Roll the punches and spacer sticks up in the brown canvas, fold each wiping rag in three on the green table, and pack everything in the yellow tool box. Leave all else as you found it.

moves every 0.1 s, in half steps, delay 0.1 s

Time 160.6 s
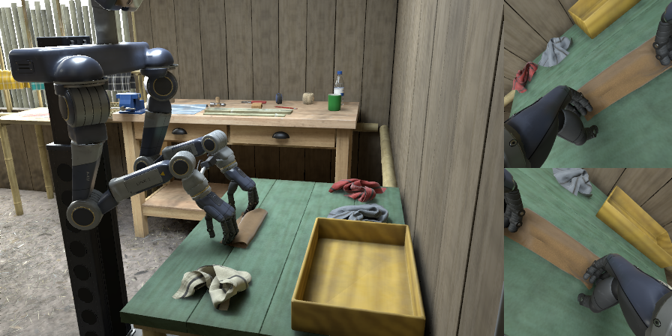C518 R471644537490599510596512474030t515524625i521569626m504569625r487570621l473572610e379620535 L485644584487599497405488528029t515476624i521431626m504431625r487430622l473429609e404619628

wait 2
Rm500502501
hold
L497502500m501498501
R494502502i500501499 L496502501
R491502502 L491502502i500499499
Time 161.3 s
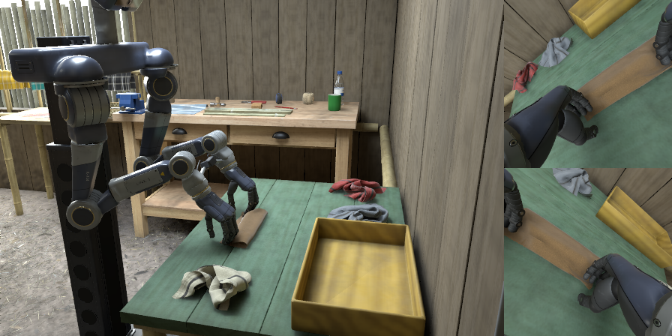C518 R471644537490599510596512474030t515524625i521569626m504569625r487570621l473572610e379620536 L485644584487599497405489528029t515476624i521431626m504431625r487430622l473429609e403619628

R487500503m500502501 L487502503
R486502505i500500501 L484502503i500499500
R484502506 L481502503i500500501
R483500504 L481502503m499499501
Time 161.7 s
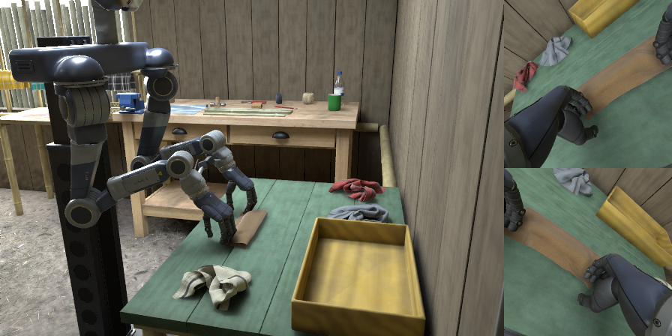C518 R469643538490599510596512474031t515524625i521570625m504570625r487570621l473572610e377619538 L483644584487599497405489527030t515476624i521430625m505430625r487430622l473429609e401619627

R483502504 L483502504
R483502504 L483502504m499500501
R483502504 L483502504
R484502506 L483502504
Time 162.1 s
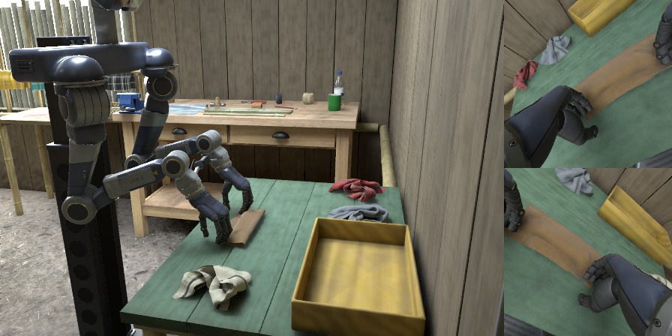C518 R466643539490599510596512474031t515524625i521569626m504570626r487570621l473572610e373617542 L479644585487599497405489528030t515476624i521431626m504430626r487430622l473429609e395617625

R484502506 L483502504
R483502504 L483502504
R483502504m501500500 L484502503
R486502505 L487504503m500499500
